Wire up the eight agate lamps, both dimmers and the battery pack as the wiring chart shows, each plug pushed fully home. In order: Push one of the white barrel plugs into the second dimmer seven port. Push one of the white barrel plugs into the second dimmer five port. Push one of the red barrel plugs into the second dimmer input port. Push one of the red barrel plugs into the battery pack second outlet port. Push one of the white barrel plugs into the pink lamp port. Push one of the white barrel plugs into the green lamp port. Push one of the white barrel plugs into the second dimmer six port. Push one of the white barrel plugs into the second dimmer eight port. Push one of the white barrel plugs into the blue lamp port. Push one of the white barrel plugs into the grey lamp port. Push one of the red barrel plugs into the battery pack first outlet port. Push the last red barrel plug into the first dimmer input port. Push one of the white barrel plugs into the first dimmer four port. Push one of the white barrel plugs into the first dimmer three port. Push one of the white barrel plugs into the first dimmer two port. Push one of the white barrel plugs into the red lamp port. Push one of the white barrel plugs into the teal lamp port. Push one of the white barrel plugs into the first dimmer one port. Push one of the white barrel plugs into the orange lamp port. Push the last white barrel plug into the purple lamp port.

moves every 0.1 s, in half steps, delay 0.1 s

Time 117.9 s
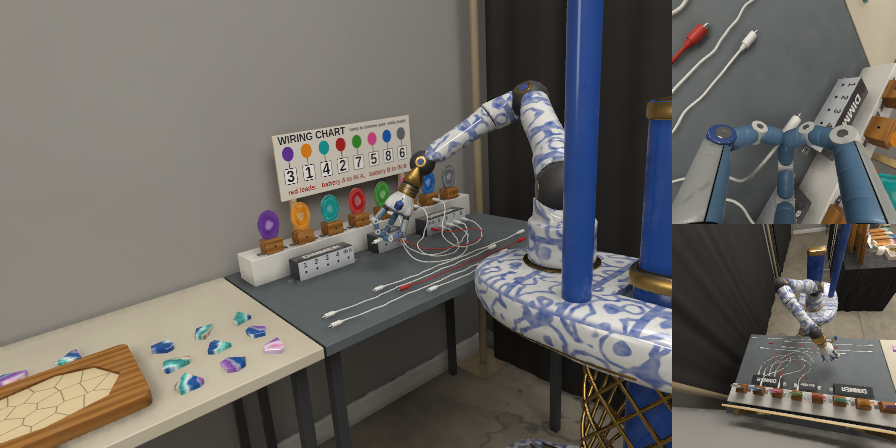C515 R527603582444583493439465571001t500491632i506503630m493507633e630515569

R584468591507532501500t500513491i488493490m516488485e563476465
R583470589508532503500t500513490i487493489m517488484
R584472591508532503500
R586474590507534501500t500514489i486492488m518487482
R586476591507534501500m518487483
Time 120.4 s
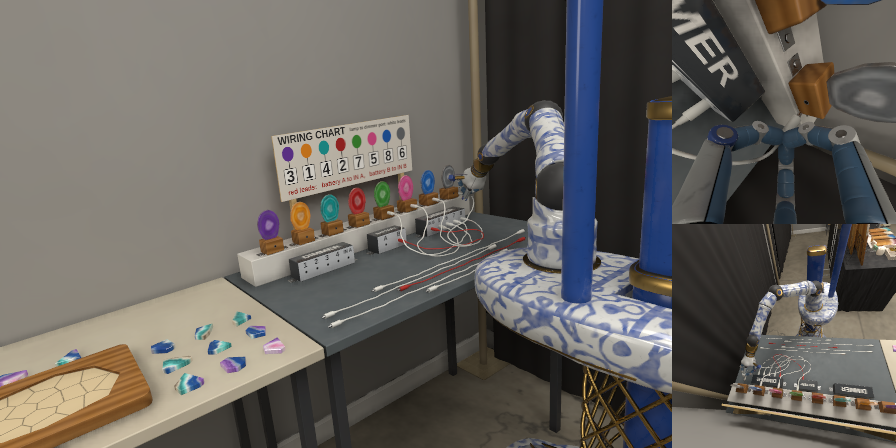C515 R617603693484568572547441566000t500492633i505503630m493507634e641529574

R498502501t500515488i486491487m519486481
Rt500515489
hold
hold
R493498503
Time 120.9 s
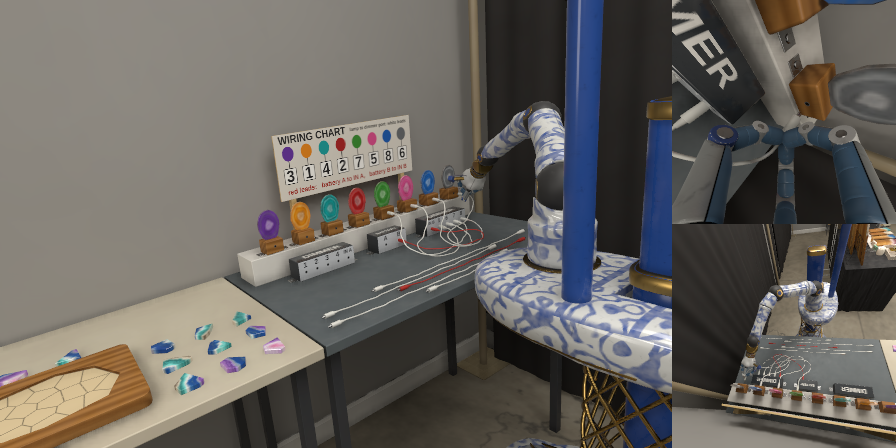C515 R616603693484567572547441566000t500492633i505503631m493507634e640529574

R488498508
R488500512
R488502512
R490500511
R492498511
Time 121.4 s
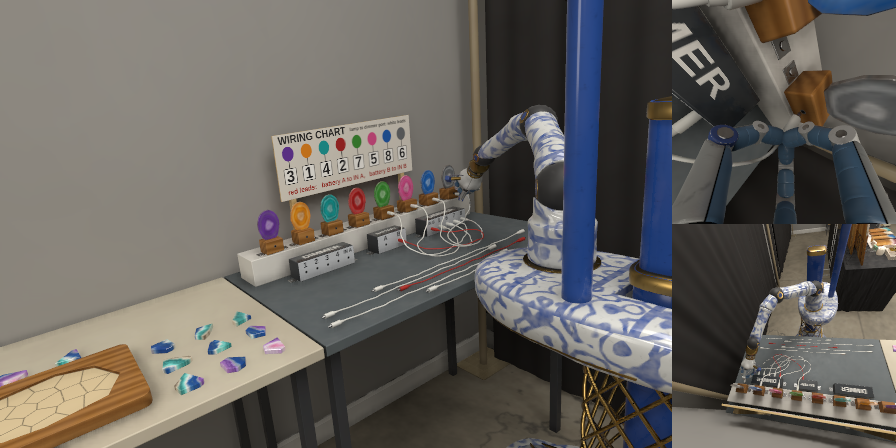C515 R614603695484568572547441566000t500492633i505503631m493507634e639532575

R494498510
R493500508t500516488i484491486m520486480
Rt500518486i482490483m522485477
R494500505t500519484i481488481m523484474
R495500504t500520483i480488479m524483472
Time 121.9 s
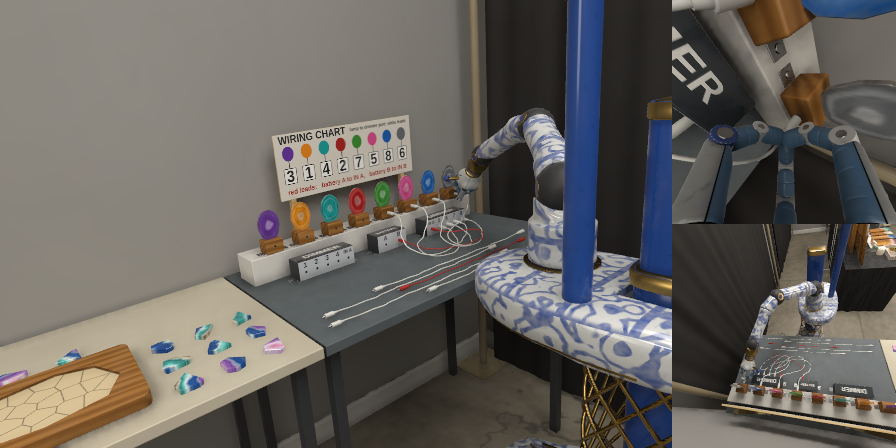C515 R613603697485568572547441566000t500492633i505504631m493507634e637534576

hold
hold
R491500509
R487500511
R486500513
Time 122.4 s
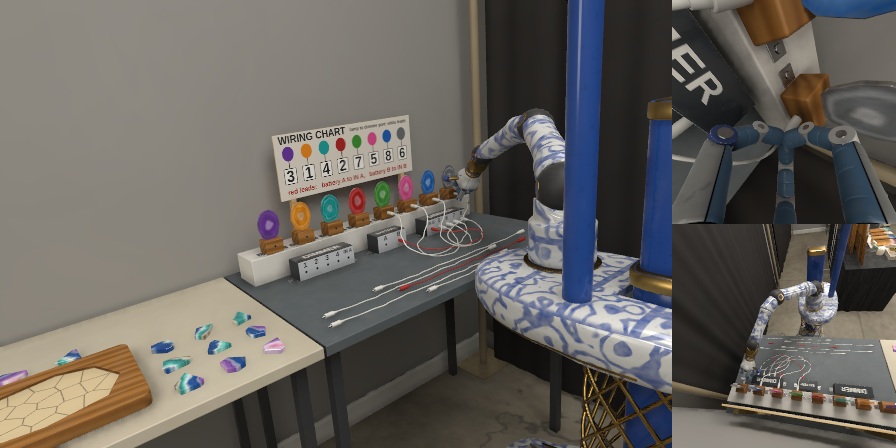C515 R613603697485568572547441566000t500492633i505503630m493507634e637534577

R486500513
hold
R491498509
hold
hold
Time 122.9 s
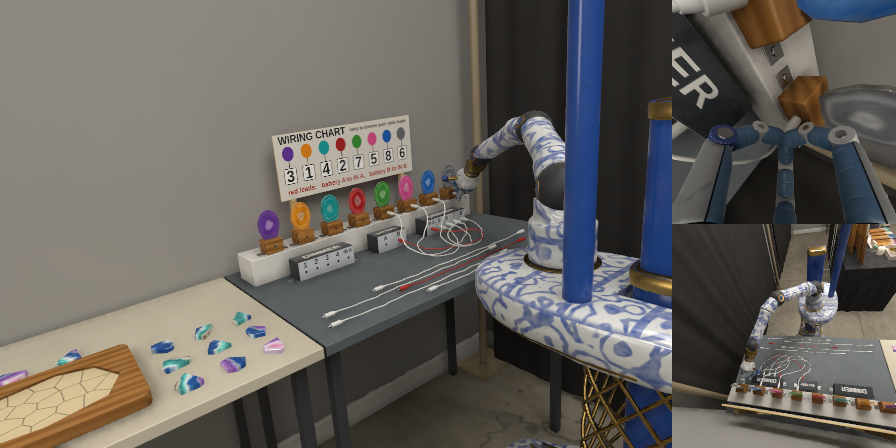C515 R612603698485568572547441566000t500492633i505504630m493507634e636535577

R493500503t500519483i481488480m524484473
R494500501t500511490i489493488m516488482
R498500496t500494497i506503498m498499493
R503498488t500482500i518510502m484507498
R510486475t500479503i520511504m481508500
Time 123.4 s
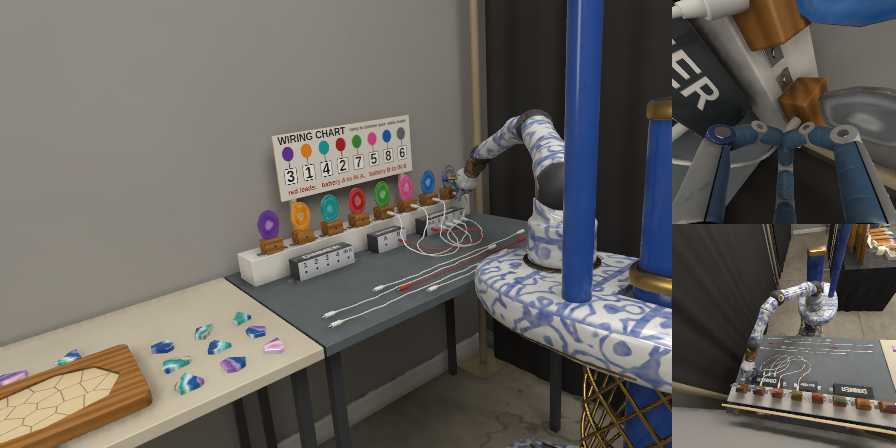C515 R612603698484567572547441566004t500489631i507504628m491507631e636535577

R517472463500498500500t500484503i515508504m484508502
R530464448497488499500t500494500m493504501
R536460432493476499500t500499499m499501500e594466450
R510468411490468498500t500501499e597472444
R476484396490462498500e580474446
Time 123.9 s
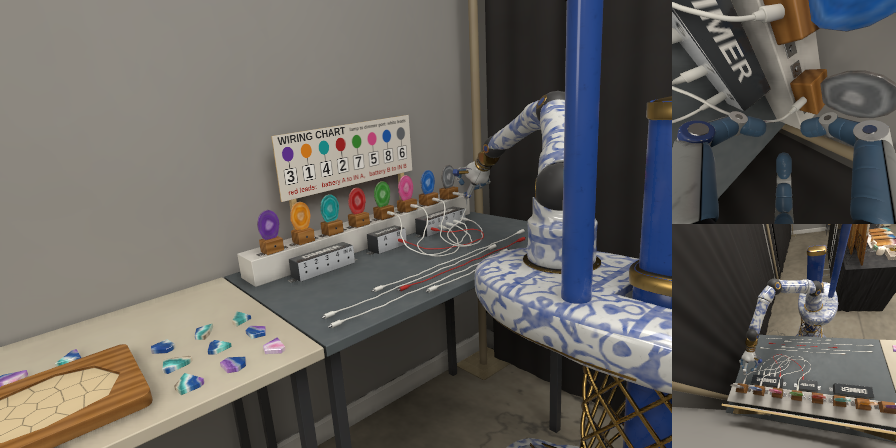C515 R618596684478569569539442571042t500470633i525514633m475515632e647524569

R451500390490460498500e563478452
R442506390490460498500e552486460
R438508390490460498500
R438508390490460498500
R438508390490462498500
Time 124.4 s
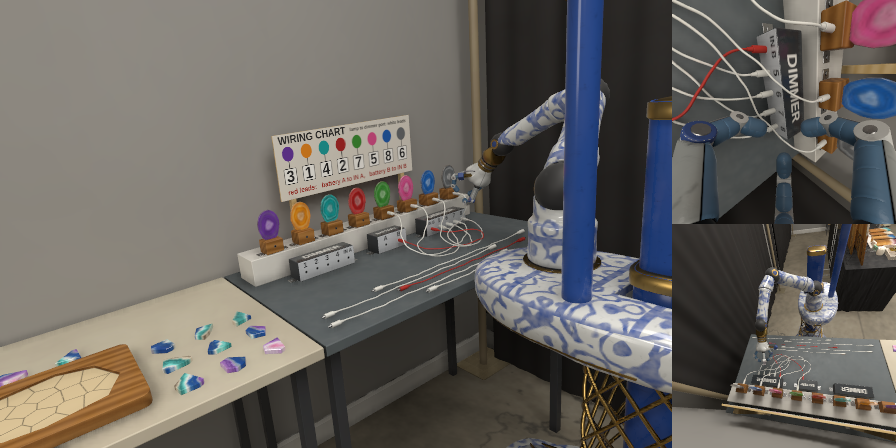C515 R604596655459575553511447584041t500471633i525514633m475514632e662517557

R438510390490462498500
R438510390488462499500
R438508390488462499500e524510486
R438508390490462498500e519512493
R436508391490462498500
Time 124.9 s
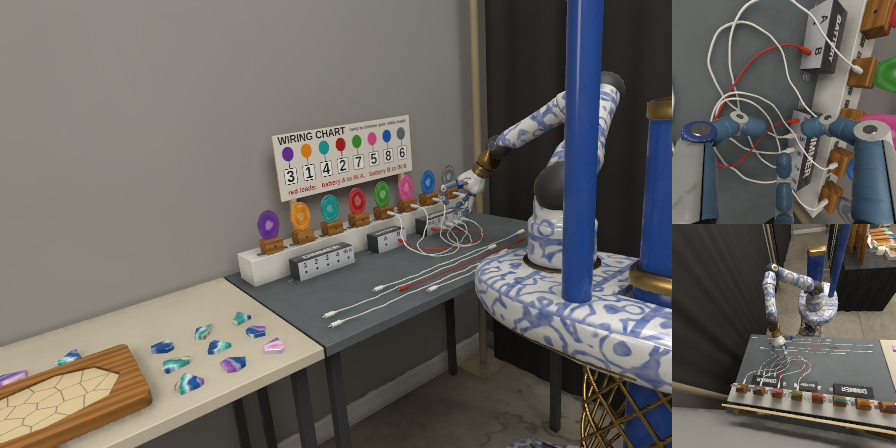C515 R588599626448579531481454587041t500471633i525514633m475514632e668515550

R436508391490460498500
R436508391488460499500
R438508390488462499500
R436510391490462498500
R436510391490462498500e481510525
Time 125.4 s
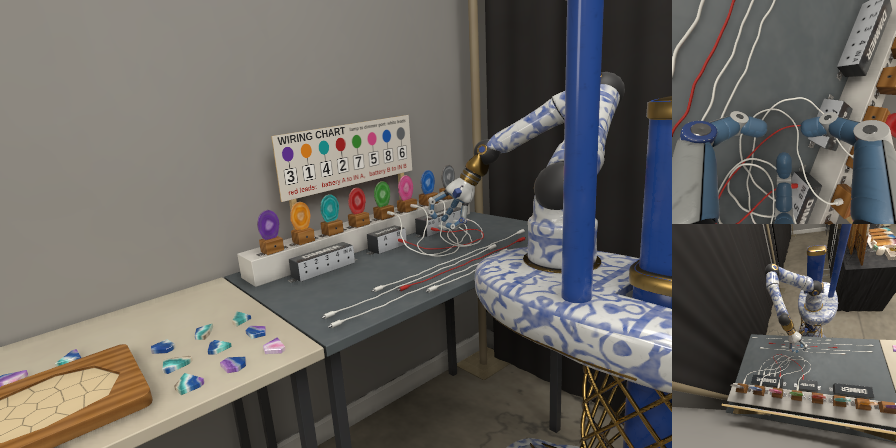C515 R572602597443582507452461579041t500471633i525514633m475514632e668515551

R436508391489462496500e475512530
R438508390489462496500e466512534
R437510393490462498500e457512539
R436516395490462498500e446518548
R437524406490462498500
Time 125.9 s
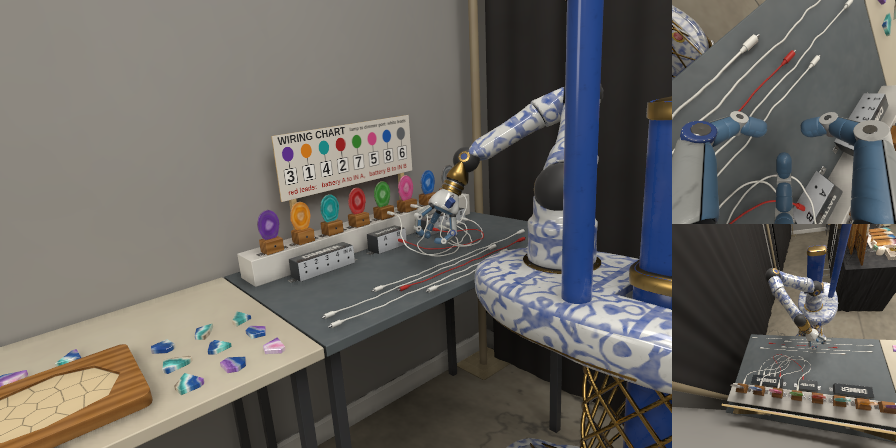C515 R555605568448583482427468561041t500471633i525514633m475514632e659516558

R449534436492472497500
R464538466495482498500
R479528488
R490516498498496501500
hold
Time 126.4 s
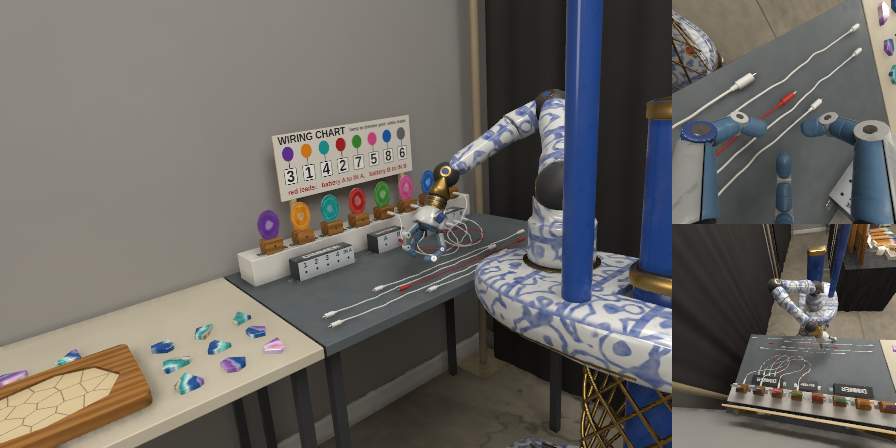C515 R545613555454583468417472548041t500471633i525514633m475514632e645522569

hold
hold
hold
R492508493t500506500i495497500m504497501
R486516485t500512500i490495500m509495501
R481524478502502499500t500511500i490495500m510494500
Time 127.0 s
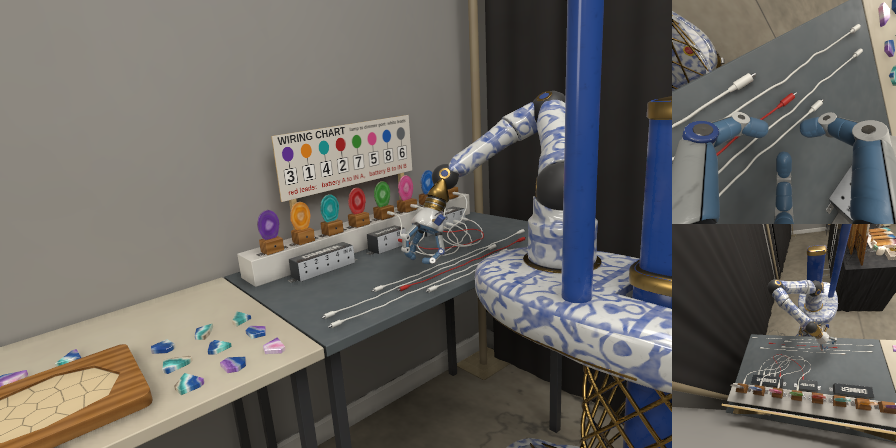C515 R543614554454583468417472548036t500475633i523513633m477513633e644523570

R477528476t500503497i493497496m506496496
R475532472t500498499i498499499m502499499
R477534476500502500500t500501500i499499500m502499500
R481532480
R489530486t500501499i498499499m502499499
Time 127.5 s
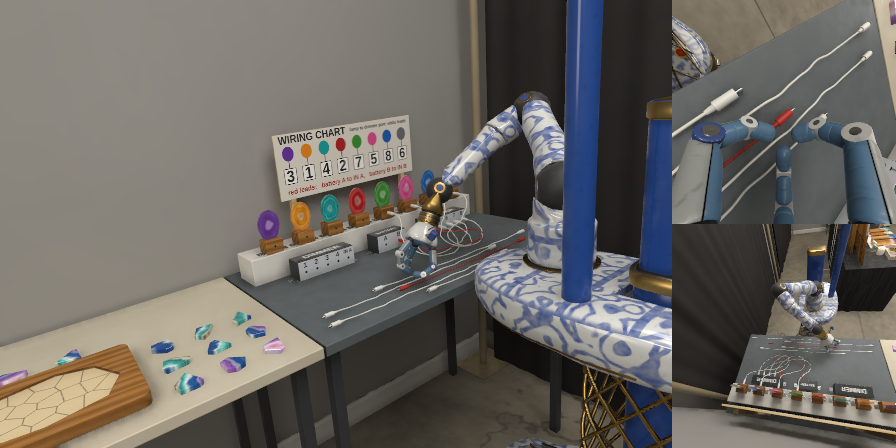C515 R537623548454583469417473549019t500482632i515509632m485509632e633522573

R494528492t500507495i488493492m511494492
R496526495t500501501i500500501m500500501
R496518497t500503500i497498499m503498499
R499512498t500498503i506503504m495503504
hold
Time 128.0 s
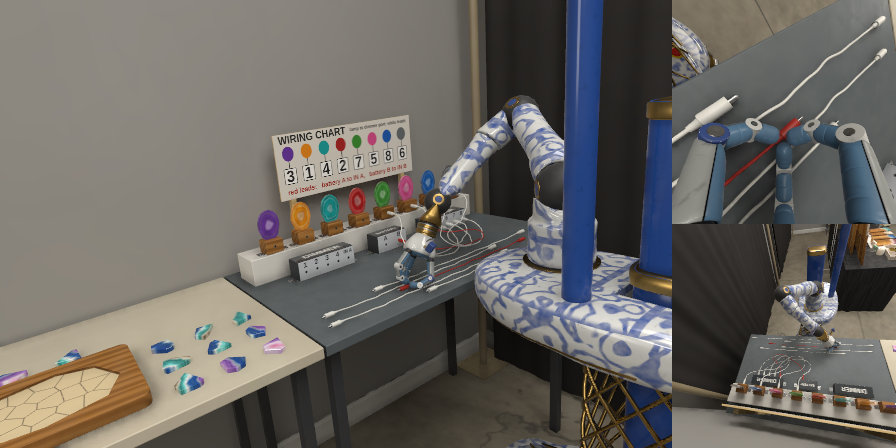C515 R536629546454583469417472549009t500486631i510506630m490506630e626524574

Rt500498502
Rt500497502m497502502
Rm496502503
Rt500497502
R500504500t500502501i498499500m500499501
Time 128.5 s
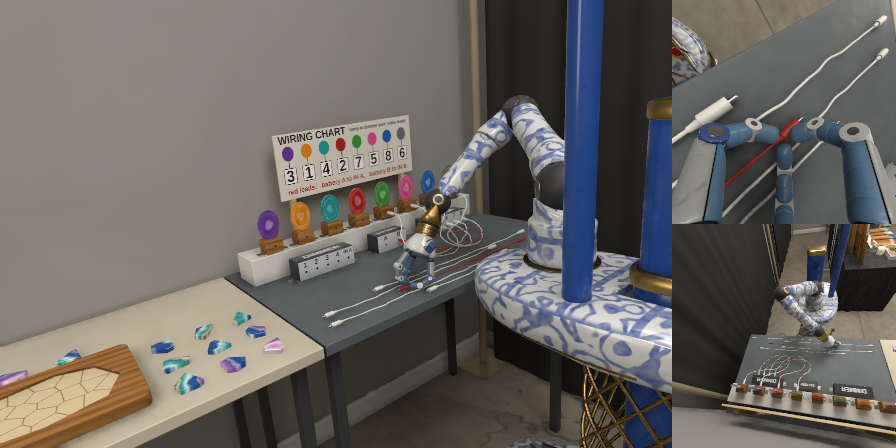C515 R536629546454583469417473549014t500485632i514508632m487508632e625524574

R500508500t500504501i496498501m503498501
R500510500t500505500i496498500
R498512501t500505500i495498500m503497500
R498514501501500502500t500505500i499500500m504496500
R498514501t500505500
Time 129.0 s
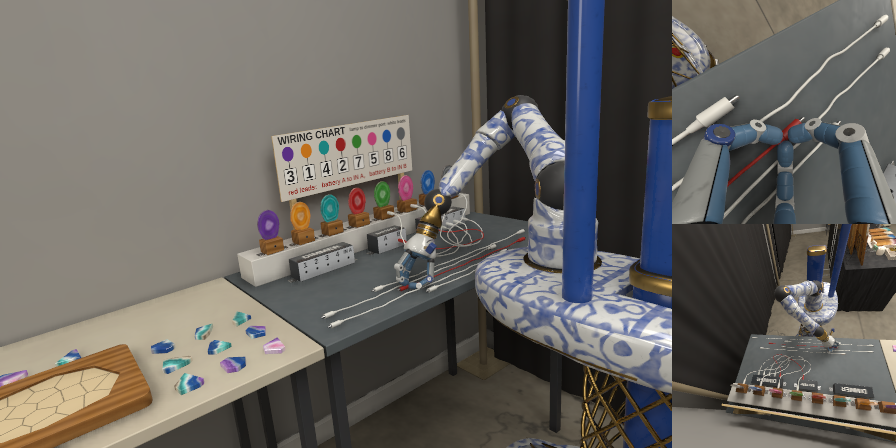C515 R536629546454583469417472549008t500490633i512507633m491507632e625524574

Rt500504497i494496496m504496496
Rt500504497i493496496m504495496
R496512500
R496506500e502508504
R496498502e507506501
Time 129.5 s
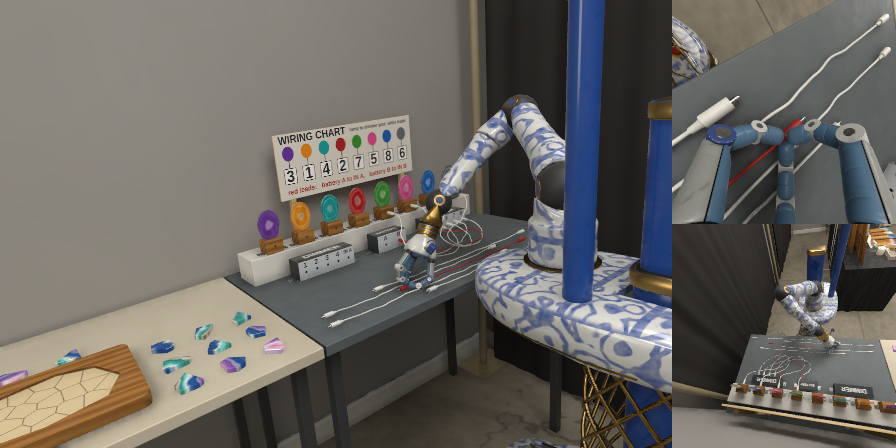C515 R536630546454583469417472549006t500491633i510506631m492507632e625524574

R498490501e511500499
R500480500e513494496
R504470503t500505497i497498499m506495496e522490494
R506468504i497498499m506494495e525490492
R504478503t500506496i497498498m507494494e518494496
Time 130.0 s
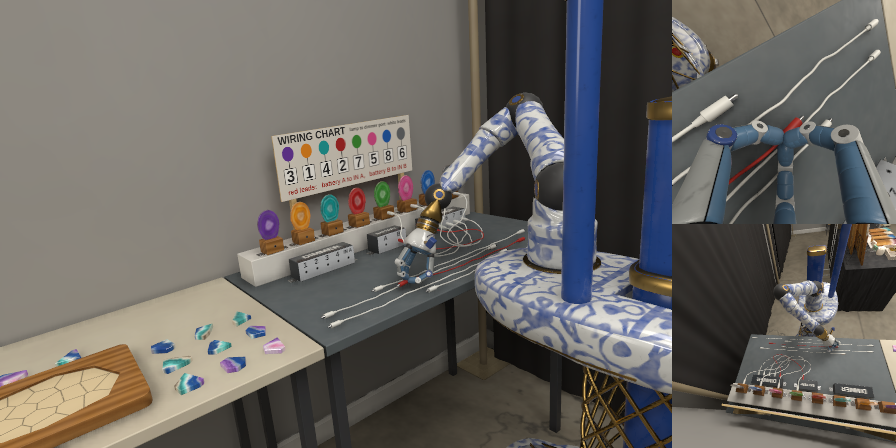C515 R536625547454583469417472549002t500491633i506504630m492507633e628523573

Ri496497498m508493494e508500498
Rt500507495i495497497m509493493
Rt500508495
Rt500509494i494496495m510492491
R501496502500502500500i493496495m511491491
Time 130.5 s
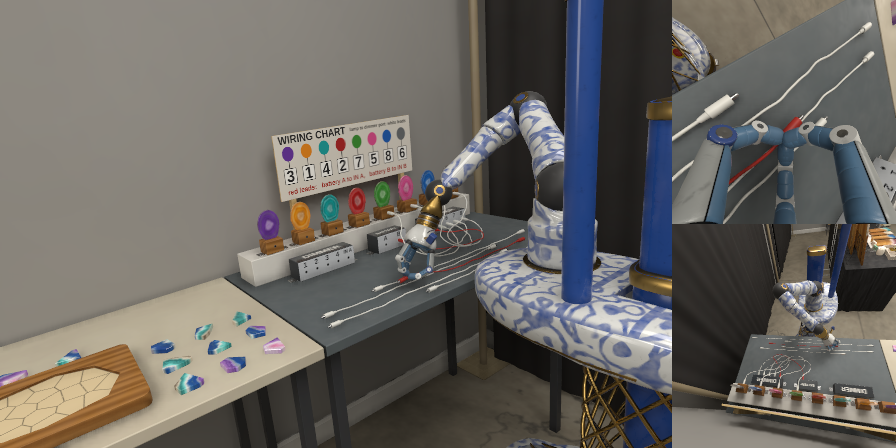C515 R537623547454583469417472549001t500491633i505504630m492507633e630522573

R501482506500508500500
R502464514500518500500t500510493i492495494m513490489
R505444529501530502500
R506432544502540504500t500511492i491494493m514490488
R506436559500548504500t500512491i490494492m515489487
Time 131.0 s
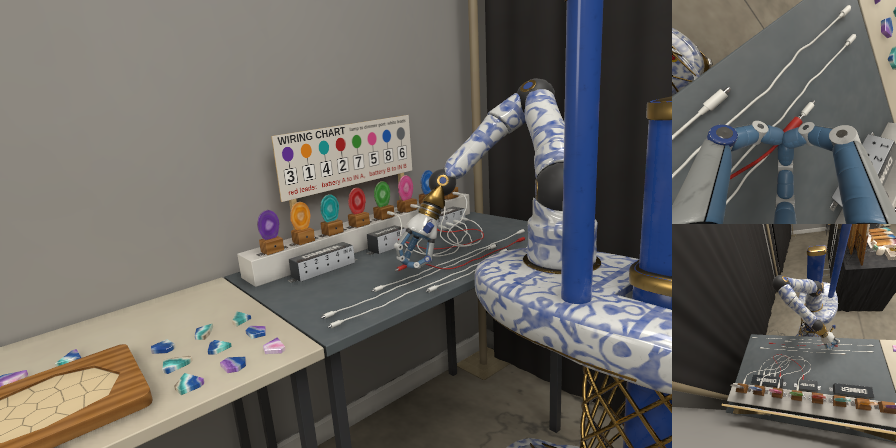C515 R537614552449583478427471561001t500491633i505503630m492507633e633514568

R507446574500556504500i489493491m515489486
R510458584500560504500t500513490i489493490m516488485
R509468587500558504500i488493490
R510484589502558504500t500514489i488492489m517488484
R510498589501560502500i487492488m518487483
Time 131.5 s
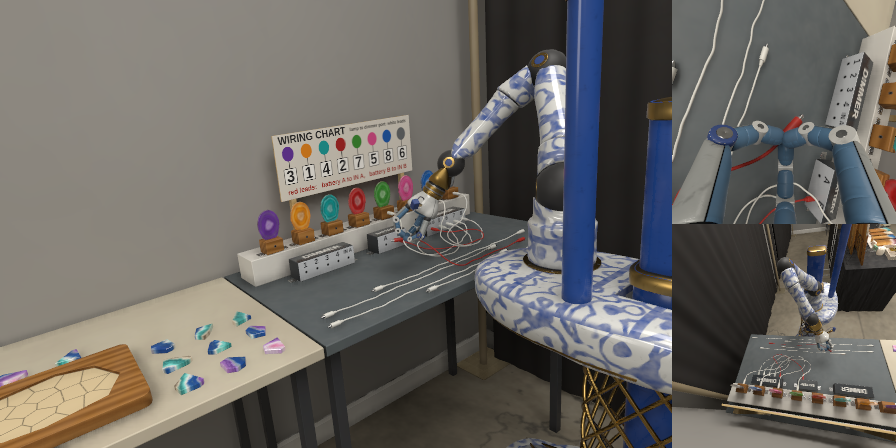C515 R539602573441581506467470589001t500492633i505503630m492507634e635498553

R507514588502560504500
R507526588502560504500t500515488i486491487m519487481
R506536586504560503500
R505542584503558501500t500516487i485491486m520486480
R501548580504554500500t500517487i484490485m521486479
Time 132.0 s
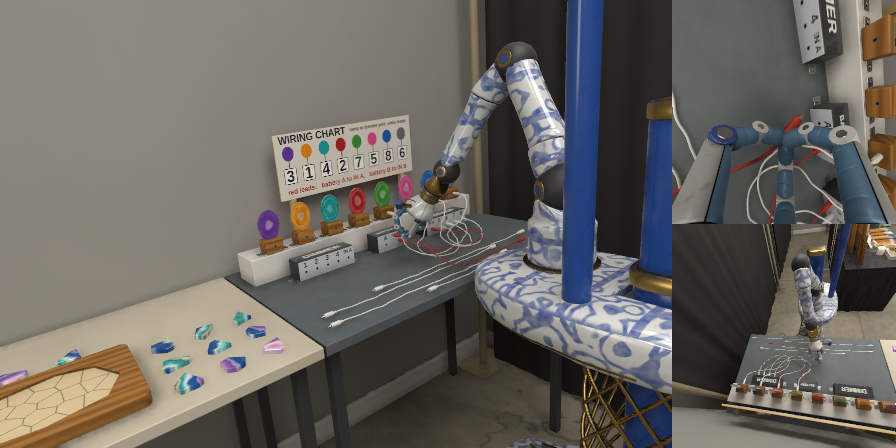C515 R541608596449579535518470594000t500492633i505503630m492507634e613492547

R497556572504546500500
R490556558504536500500t500518486i483489484m522485477
R489550545502528499500t500518485i482489483m522484476
R490538529502520499500t500519484i482488481m523484475
R493524517502512499500i481488481m524483474
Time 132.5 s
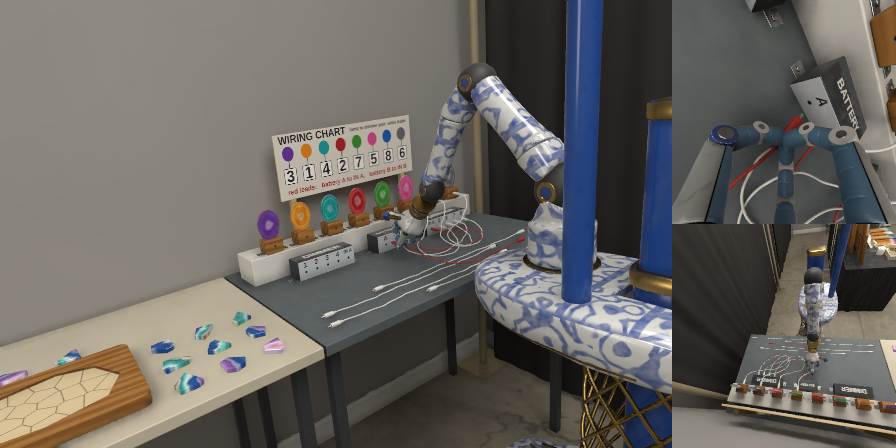C515 R540621613463578551549470582000t500492633i505504630m493507634e590501550

R497512508t500520483i481488480m524483473
R499506503502502499500t500517486i484490484m521485478
Rt500515488i486491487m519486481
hold
hold
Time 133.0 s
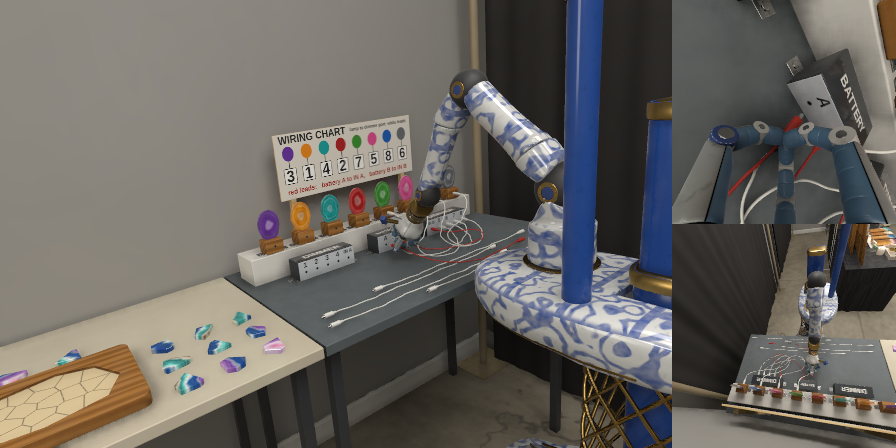C515 R539623615465577553552469580000t500492634i505504631m493507634e585504551

hold
hold
R499502498
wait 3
R494500505497504499500
R486502511496508497500
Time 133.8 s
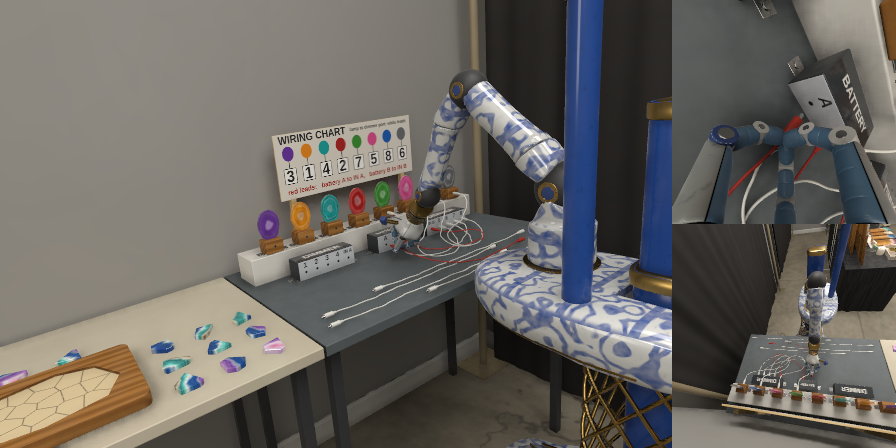C515 R539624614465577553552469580000t500492634i505504631m493507634e585504551

R482502513
R486500513
R493498512
R493500512
R492500511
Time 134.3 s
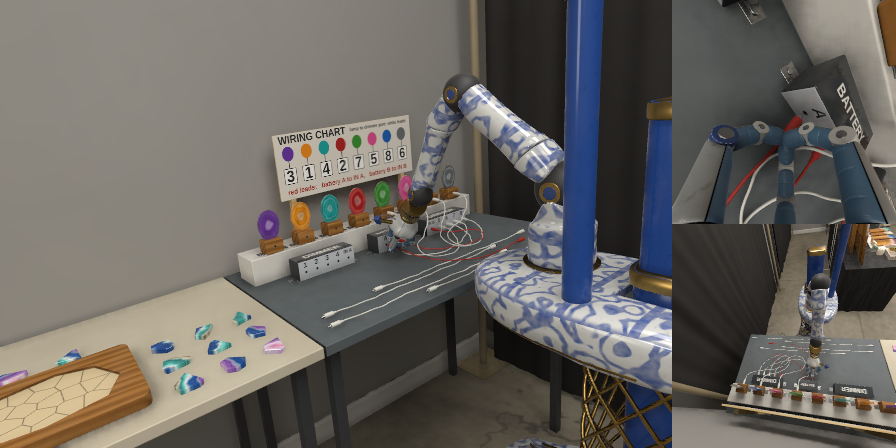C515 R535624618468579553554470578000t500492634i505504631m493507634e581506550

R494500510
R493500512t500517486i484490485m521485478
R491500513t500519484i482488482m523484475
R491500513t500520482i480487479m525483472
R490500516
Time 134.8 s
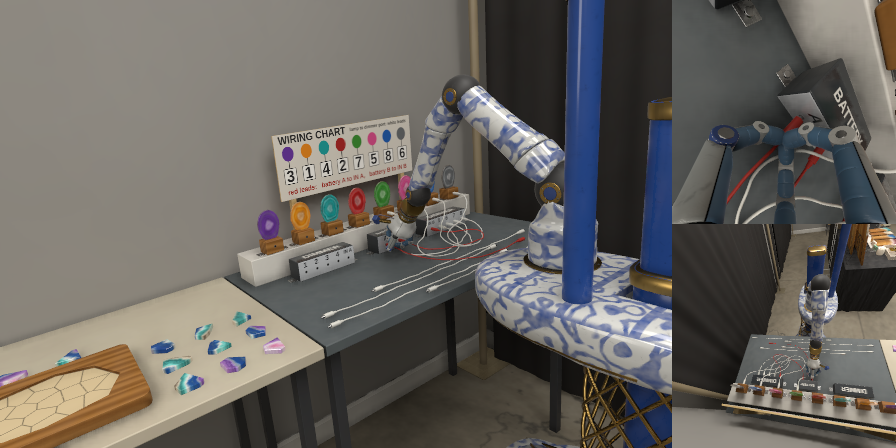C515 R534624619468579552554470578000t500492634i505504630m492507634e580507550

hold
hold
hold
R496500506t500520483i481488480m524483473
R499500503t500511489i489492488m516488482
R503500496t500494496i506502498m498498493
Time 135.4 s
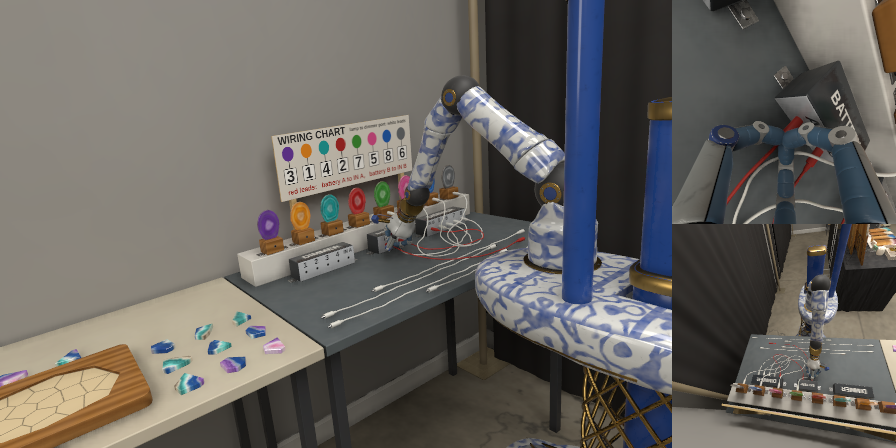C515 R534624620468579553554470578000t500492634i505504630m492507634e580507550

R508498489t500482499i519510502m484506498
R514486478t500479501i519511504m481508500
R519470471500504500500
R524446466500516500500t500494500m493504501
R534430464497532499500t500499500m499501500
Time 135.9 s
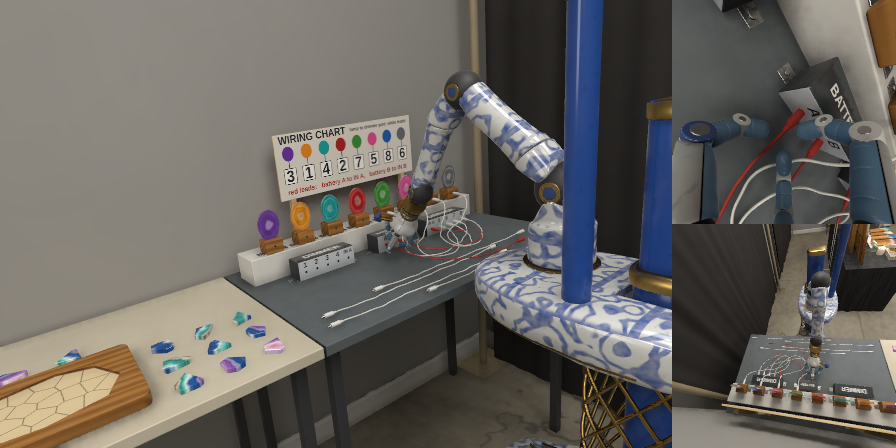C515 R536621616468579553555469578038t500472633i522513633m476513632e582503547

R558430468497544499500i501501500
R584444475497550499500t500501500
R604458485497552499500
R616470491497552499500
R622478494497552499500
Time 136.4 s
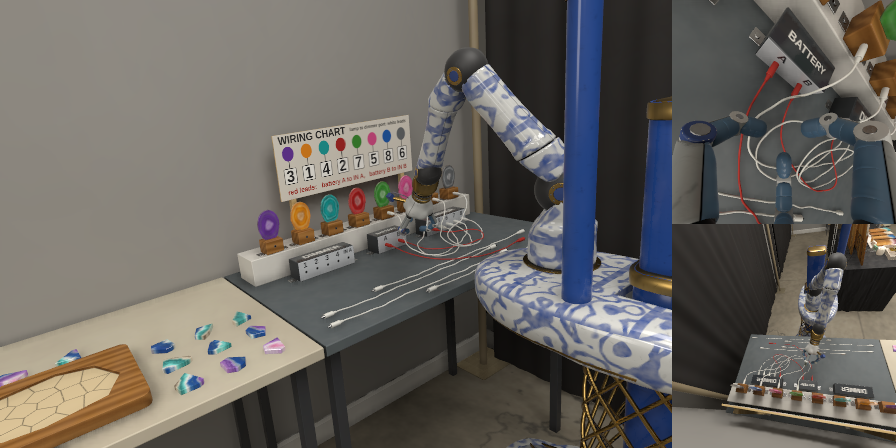C515 R554606609489580559579472554041t500471633i524515633m475514632e576492523

R624482494499552498500
R624486494499554498500
R624492494497554499500
R624498494497554499500e458530500
R624504495498552496500
